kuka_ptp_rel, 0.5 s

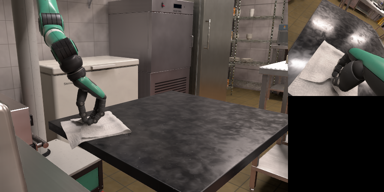R joints 29 44 39 24 -83 -93, 683 -258 796, -11 -20 -97, 47 85 -23, 0, tips 20 51 152, 30 69 154, 6 65 154. Camera 1386 -866 1116, -57 78 -25, 81 59 0

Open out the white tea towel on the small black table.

PTP_REL {A1 -3.60, A2 -1.39, A3 3.87, A4 -7.21, A5 -1.45, A6 2.16}
